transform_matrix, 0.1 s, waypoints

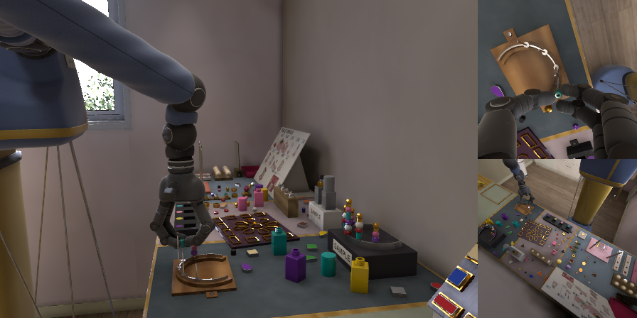R 457 -552 60, 0 -1 -100, -87 49 0, 3, tips 0 -14 158, 15 14 161, -15 9 159. Camera 384 -1392 393, 24 96 -15, 97 -24 -1
matrix: -0.495 -0.869 0.001 0.457 -0.869 0.495 -0.006 -0.552 0.005 -0.003 -1.000 0.060; gripper: 0.003; thumb: 0.000 -0.014 0.158; index: 0.015 0.014 0.161; middle: -0.015 0.009 0.159

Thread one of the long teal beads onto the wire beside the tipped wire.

matrix: -0.485 -0.875 0.001 0.457 -0.875 0.485 -0.004 -0.552 0.003 -0.003 -1.000 0.030; gripper: 0.001; thumb: 0.000 -0.013 0.158; index: 0.015 0.012 0.160
